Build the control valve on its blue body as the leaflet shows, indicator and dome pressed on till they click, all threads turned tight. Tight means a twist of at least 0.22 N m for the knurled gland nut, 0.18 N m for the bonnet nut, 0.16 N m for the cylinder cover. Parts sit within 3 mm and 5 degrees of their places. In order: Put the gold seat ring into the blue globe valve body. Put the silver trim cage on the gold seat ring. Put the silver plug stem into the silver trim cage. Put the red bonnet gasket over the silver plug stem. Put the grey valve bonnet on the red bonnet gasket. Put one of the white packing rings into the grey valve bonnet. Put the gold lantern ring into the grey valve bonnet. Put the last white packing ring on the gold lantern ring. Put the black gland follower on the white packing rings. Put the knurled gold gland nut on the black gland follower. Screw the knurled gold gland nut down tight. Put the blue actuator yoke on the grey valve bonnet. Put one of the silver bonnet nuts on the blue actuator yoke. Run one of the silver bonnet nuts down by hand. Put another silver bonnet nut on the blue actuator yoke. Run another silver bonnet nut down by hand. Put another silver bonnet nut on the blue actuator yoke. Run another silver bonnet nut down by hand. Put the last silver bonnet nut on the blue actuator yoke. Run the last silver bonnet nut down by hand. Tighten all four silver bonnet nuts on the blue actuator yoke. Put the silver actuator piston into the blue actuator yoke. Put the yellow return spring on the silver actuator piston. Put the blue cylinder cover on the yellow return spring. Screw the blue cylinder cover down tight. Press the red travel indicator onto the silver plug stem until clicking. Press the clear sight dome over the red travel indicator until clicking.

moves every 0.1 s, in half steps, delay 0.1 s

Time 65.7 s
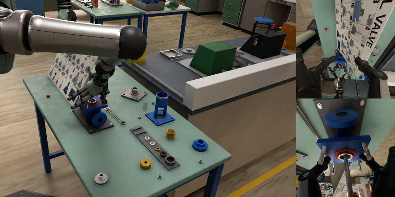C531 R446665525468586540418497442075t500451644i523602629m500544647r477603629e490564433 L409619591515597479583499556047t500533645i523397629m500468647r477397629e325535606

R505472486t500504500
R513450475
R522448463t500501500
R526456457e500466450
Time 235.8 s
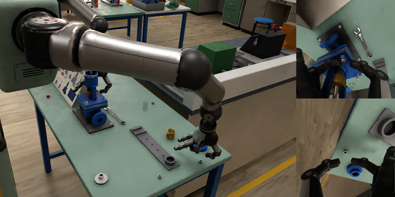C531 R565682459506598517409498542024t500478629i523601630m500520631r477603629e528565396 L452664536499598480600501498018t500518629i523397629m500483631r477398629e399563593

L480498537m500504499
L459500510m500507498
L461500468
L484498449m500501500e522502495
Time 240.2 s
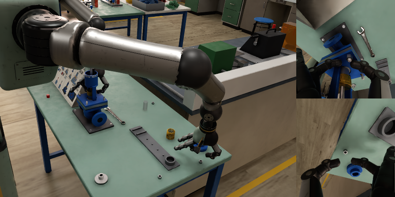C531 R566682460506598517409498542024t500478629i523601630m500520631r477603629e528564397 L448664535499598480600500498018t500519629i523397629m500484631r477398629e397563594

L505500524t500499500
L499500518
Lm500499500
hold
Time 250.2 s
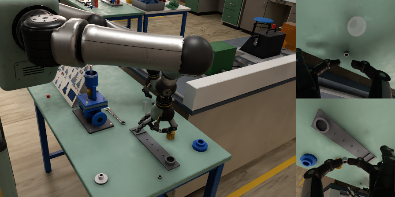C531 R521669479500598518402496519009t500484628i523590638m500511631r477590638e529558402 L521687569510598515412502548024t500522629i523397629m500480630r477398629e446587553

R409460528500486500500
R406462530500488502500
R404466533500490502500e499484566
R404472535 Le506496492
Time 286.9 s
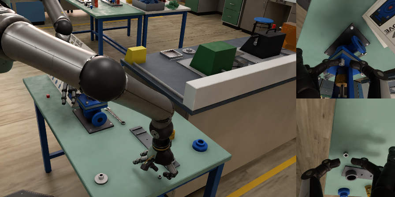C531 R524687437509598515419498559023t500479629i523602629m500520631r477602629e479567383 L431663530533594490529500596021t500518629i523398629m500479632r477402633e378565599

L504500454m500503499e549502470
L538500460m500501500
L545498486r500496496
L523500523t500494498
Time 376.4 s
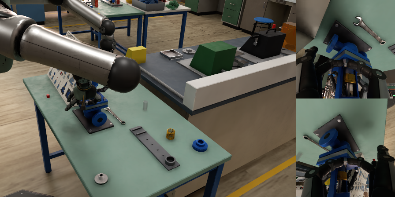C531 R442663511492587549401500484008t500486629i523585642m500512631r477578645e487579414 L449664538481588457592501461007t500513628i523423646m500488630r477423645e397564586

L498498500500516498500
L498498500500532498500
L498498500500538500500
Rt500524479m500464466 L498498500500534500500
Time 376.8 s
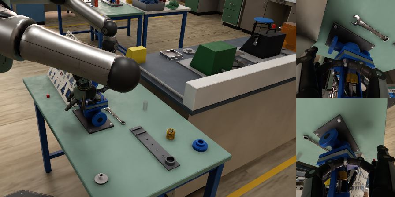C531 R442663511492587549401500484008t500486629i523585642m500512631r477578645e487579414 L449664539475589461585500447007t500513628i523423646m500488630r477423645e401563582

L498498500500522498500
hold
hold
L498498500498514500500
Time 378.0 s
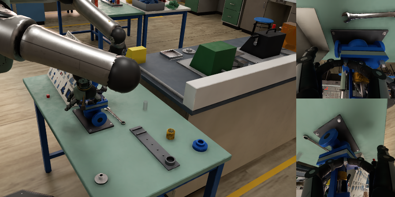C531 R442663511492587549401500484008t500486629i523585642m500512631r477578645e487579414 L449664539459588478548501412007t500513628i523423646m500488631r477423645e415557562

hold
L498500502498514498500
L498500500498528500500
L498498500500534500500
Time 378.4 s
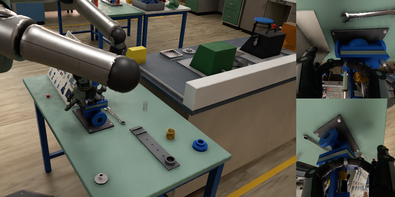C531 R442663511492587549401500484008t500486629i523585642m500512631r477578645e487579414 L449664539457588481541500409007t500513628i523423646m500488631r477423645e415556561

L498498500500532500500
L498498502500520500500
Rt500524478m500464467
hold
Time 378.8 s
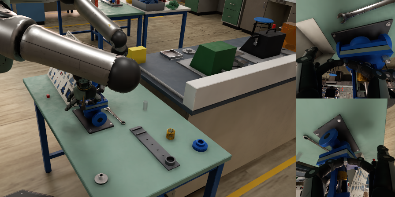C531 R442663511492587549401500484008t500486629i523585642m500512631r477578645e487579414 L449664539454588489525501403007t500513628i523423646m500488631r477423645e419555554

L498500502498502498500
hold
hold
R498498502
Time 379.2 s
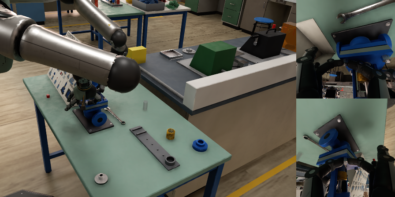C531 R442663511492587549401500484008t500486629i523585642m500512631r477578645e487579414 L449664539455588489525501403007t500513628i523423646m500488631r477423645e418555554

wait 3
R498498500
Lt500478482m500535463
hold
hold
Rt500524478m500466469 Lt500478484m500535466
Rt500513491m500480488 Lt500489493m500521486
Rt500499500m500499500 Lt500501500m500501500
Rm500500501 Lm500500501
R498500502t500499500m500501500 Lt500501500m500499500
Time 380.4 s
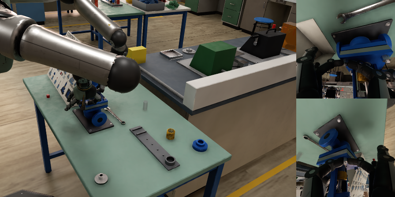C531 R442663511492587549401500484008t500486630i523585642m500511632r477578645e487579414 L449664539455588489525501403007t500514629i523423646m500488632r477423645e418555554

Rt500499500m500501500 Lt500501500m500499500
Rt500498500m500502499 Lt500501500m500498500
Rt500494500i500502499m500506499r500503499 Lt500505500i500497499m500494500r500497499
Rt500492500i500509494m500509499r500512494 Lt500507500i500486493m500492500r500487493
Rt500495500m500506500r500514492 Lt500507500i500481489m500492499r500486492
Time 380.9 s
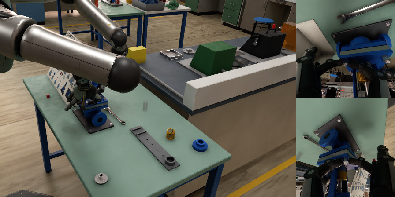C531 R442663511492587549401500484015t500482629i523586642m500515631r477579644e487579414 L449664539455589489524500403014t500517629i523421645m500485631r477421645e418555554

Rt500498500i500512491m500502500r500514492 Lt500506500i500484489m500494499r500486492
Ri500510492r500513491 Li500490492r500488492
Rt500501500r500510492 L496498500i500493494m500501500r500490493
Ri500506494r500508494 Li500493494m500503501r500492493
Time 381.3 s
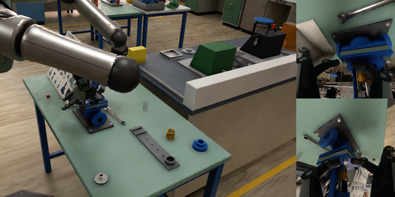C531 R442663511492587549401500484022t500479629i523597634m500519631r477596635e487579414 L449664539455589489524500403026t500523628i523406636m500478630r477405635e418555554

Ri500504496r500505496 Lt500499501
Lt500497501i500494495m500502500
Rr500501499 Li500497498r500498498
Ri500507494 Li500496496
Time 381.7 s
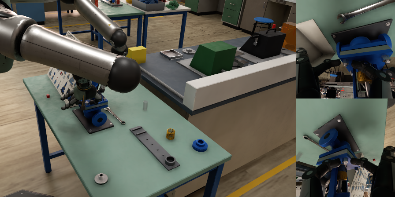C531 R442663511492587549401500484022t500479629i523597634m500519631r477602629e487579414 L449664539455589489524500403023t500522629i523401632m500481631r477399630e418555554

L502490498502500496500t500498500r500499500
R500500502 L508476494503498488500
R500500504i500502498 L517472485503494488500
L523480475500486494500
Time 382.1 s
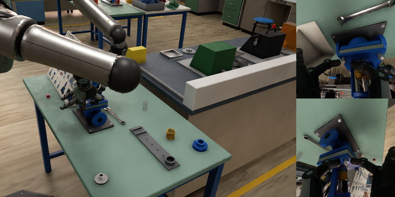C531 R443663511492587549401500484022t500479629i523604628m500519631r477603629e487579414 L451661538460591490525500403021t500520629i523398629m500481630r477397628e417552556

R498496500500486500500 L519490477500468498500
R500496498500462502500 L508496490500448500500
R498496502500454502500 L500500502500436500500
R498498504500460500500 L496500504500434498500
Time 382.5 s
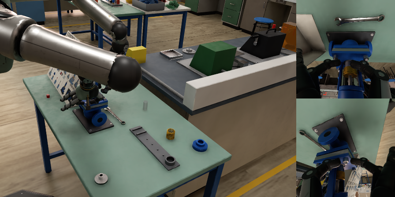C531 R443663511483587547406500467021t500479629i523603629m500519631r477603629e487577414 L455659534465591479552501415021t500520629i523398629m500481630r477397629e416553560

R498498502500470500500 L494500504498434498500
R496500500500482500500 L492498504498434498500
R498500498500492500500 L492498502500432500500
L492498502500432500500
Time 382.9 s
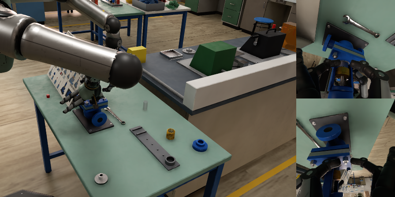C531 R442663512474587543414500449021t500479629i523603629m500519631r477603629e488576414 L455659535480592465587500451021t500520629i523398629m500481630r477397629e405559577

L486498507500446500500
L475500515498468500500
L473506515498484498500
L479510513
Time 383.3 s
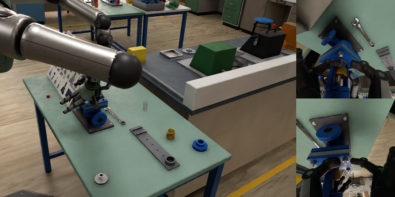C531 R442663511474587543414500449021t500479629i523603629m500519631r477603629e488576414 L452659536492592460598500482021t500520629i523398629m500481630r477397629e393564590

L486514509500500500500
L492520504
L496516500
L498506500
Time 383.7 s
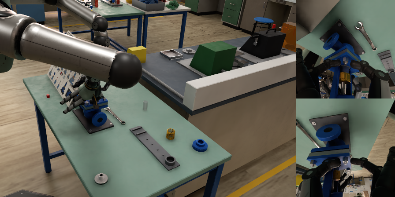C531 R442663511474587543414500449021t500479629i523603629m500519631r477603629e488576414 L449663538494591460599500484021t500520629i523398629m500481630r477397629e389566592

hold
hold
R496500502500500498500t500502500m500498500 L498500500498500500500t500499500m500502500
Rt500505500m500495500 L498502500496500502500t500496500m500505500
Rm500495500
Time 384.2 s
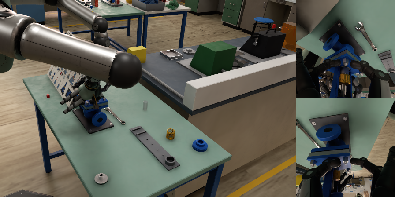C531 R442663512474587543414500449021t500480629i523603629m500518631r477603629e488576415 L449664539494591459599500484020t500520629i523398629m500482630r477397629e390567592

Rt500504500m500495500 L496500500498500500500t500496500m500505500
Rt500504500m500495500 Lt500497500m500505500
Rm500495500 Lt500502500m500505500
Rt500499499m500499499 Lt500498498i500501501m500507496
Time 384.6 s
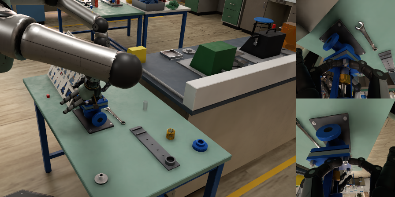C531 R442663512475587543414500449011t500484629i523603629m500513631r477603629e488576415 L449664539493590458599500485011t500516629i523398629m500487631r477397629e389567592

Rt500508494i500497503m500485490r500497503 Lt500488492i500503503m500520485r500503503
Rt500517487i500494505m500473477r500494505 Lt500479485i500506505m500530473r500506505
Rt500523481m500466467 Li500506505r500508506
Rt500522483i500494505m500467469r500494505 Li500506505r500507505
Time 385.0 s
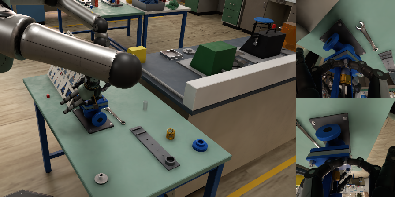C531 R442663512475587543414500449008t500486628i523601631m500511630r477601631e488576415 L449664539493590458599500484008t500515627i523400631m500489629r477400631e389567592

Rt500523483i500494505m500465468r500494505 Lt500484490i500506505m500526480r500506505
Ri500494505r500493505 Lt500488492i500507505m500522484r500507504
Rt500523482i500493505m500465467 Lt500491494i500507505m500517488r500507504
Rm500465466r500495503 Lt500492495i500507504m500516490r500506504
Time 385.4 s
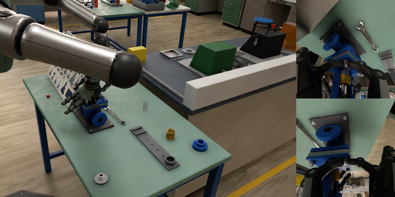C531 R442663512475587543414500448007t500486628i523595636m500511630r477595636e488576415 L449664539493590458599500484007t500514627i523406636m500489630r477406636e389567592

Rr500494504 Li500507504
R498498500500504500500i500497502r500493504 L500498500500502500500t500490493i500506503m500520486r500497498
R498498500500516500500 L500498500500516500500t500487492i500506503m500523483r500496497
R498498500500528500500 L500498500500526500500t500485489i500505503m500526479
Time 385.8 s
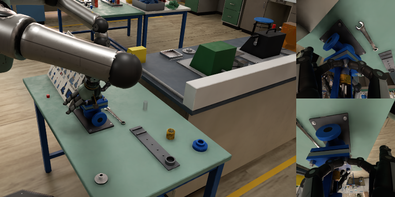C531 R442663512475587543414500449007t500486629i523589640m500511631r477586641e488576415 L449664539493590458599500484007t500514627i523415642m500489630r477416643e390567592

R498498500502522500500r500497501 L500498500500520500500t500483487i500505502m500529475
L500498500t500481486m500532471
Rr500497501 Lt500480484m500533468
Rr500496501 Li500501500
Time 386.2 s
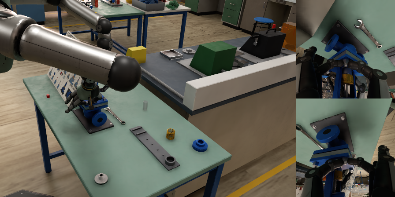C531 R442663512481586546408500461007t500486629i523587641m500511631r477581644e487577413 L449664539487590459596501471008t500514627i523421645m500488630r477417643e393565589

R500498500500504500500
R500498500500514500500 L500498500500506498500
R498498500500526498500e500502506 L500498500500512498500
R498498500500530498500 L500498500500512498500
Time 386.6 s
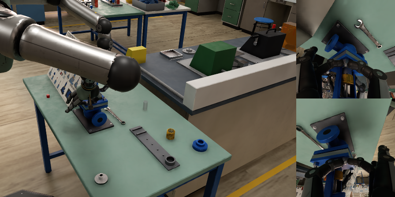C531 R442663512482587547407500465007t500487629i523587641m500511631r477577645e487578413 L449664539487590459596500471008t500514627i523422645m500488630r477417643e394565589

R498498500500532500500 L500498500500512500500
R500498500500532500500 L500498500500514500500
R500498500500530500500 L500500500502512498500
R500498500500520500500 L500500502502508498500
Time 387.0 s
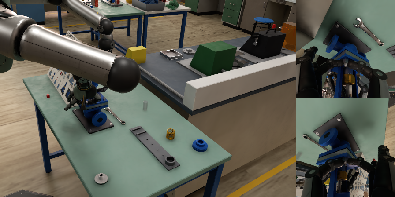C531 R442663512494587549401501486007t500486629i523587641m500511631r477577645e487579415 L449664538483590460593501463008t500514627i523422645m500488631r477417643e396564586

Rm500464464
R500500502
hold
R500500502500502500500
R500500502500510500500 L498500502500490498500
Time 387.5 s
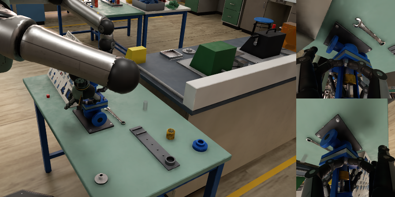C531 R442663512498587550400501495007t500486629i523587641m500512631r477577645e487580416 L449664538483591461592501461008t500514627i523422645m500488631r477417643e397564586

R500500502500518500500 L498500502500478498500
R500500502500522500500 L498500502498474500500
R500500502500520500500 L498500502500474500500
R500500502500514500500 L500500500500482498500
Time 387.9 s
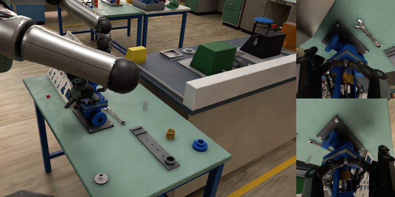C531 R442663512503587550400500505008t500486629i523587641m500512631r477577645e487581417 L449664539488590459596500474007t500514628i523422645m500489630r477417643e393566589

hold
L500498500
hold
R500498500500500500500
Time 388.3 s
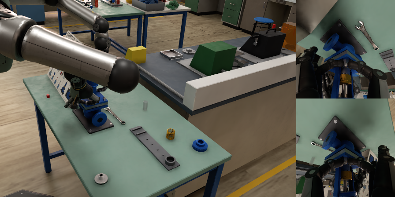C531 R442663512506587550401500510008t500486629i523587641m500512631r477577645e487582419 L449664539492591458598500481007t500514628i523422645m500489630r477417643e390567591

hold
hold
L500498500500500500500
R498498500500500500500
hold
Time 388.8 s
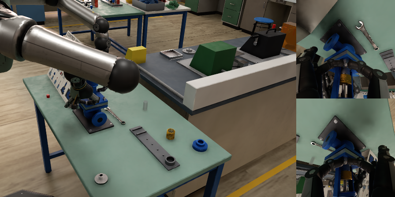C531 R442663512505587550400501510008t500486629i523587641m500512631r477577645e487582419 L449664539492591458598500481007t500514628i523422645m500489630r477417643e390567591

hold
hold
R498498500500500500500
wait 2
Lt500480485m500533467
hold
Rt500514490m500476482 Lt500488493m500522484r500497498
Rt500501499m500497499 Lt500499499m500503499r500499500
Rt500499500m500500501 Lt500501500m500500501
Rm500501500 Lm500499500
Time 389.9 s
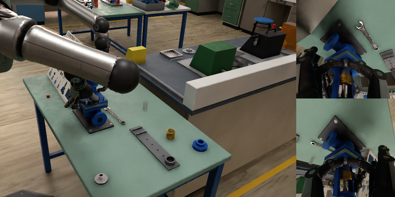C531 R442663512505587550400501509008t500486630i523587641m500511631r477577645e487582419 L449664539492591458598500481007t500514628i523422645m500489630r477417644e390567591

Rt500499500 Lt500501500
Rt500499500m500502500 L498500500t500502500m500500499r500501500
Rt500495500i500502499m500505500r500503499 Lt500505500i500495498m500496499r500497498
Rt500493500i500508494m500508499r500514493 Lt500507501i500487493m500494500r500489493
Ri500511492m500506499r500515492 Lt500504501i500486492m500493500r500487491
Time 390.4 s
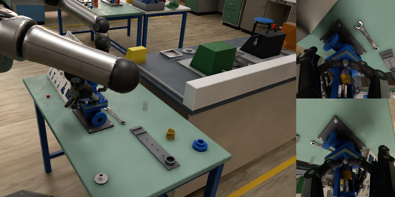C531 R442663512505587550400501509014t500483629i523588641m500515632r477578644e487582419 L449664539492590458598500481014t500517628i523420644m500485630r477416643e390567591

Rt500497500m500503499r500517490 Li500486492m500497500r500489493
Rt500500499r500514490 Li500489492r500495496
Rt500501500 Li500491493
Ri500504496m500499500r500506495 Lt500500501i500493494r500493494
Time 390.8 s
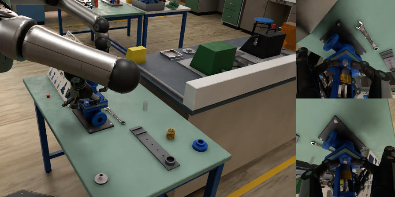C531 R442663512505587550400501509023t500479629i523597634m500519631r477597633e487582419 L449664539492590458598500481021t500520628i523404635m500481630r477404635e390567591

Ri500504496r500504497
hold
Li500498499
Ri500507494
R498490494500502500500 L500490498r500499499
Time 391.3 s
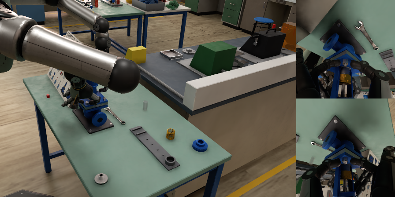C531 R442663512505587550400501509021t500479629i523597634m500518631r477603629e487582419 L449664539492590458598500481021t500520629i523398629m500481630r477399630e390567591

R497472480i500504496 L504466496
R499460472500494500500i500502498 L510448494
R506462468500476500500 L516444491
R515466473500458500500 L516442495500488500500
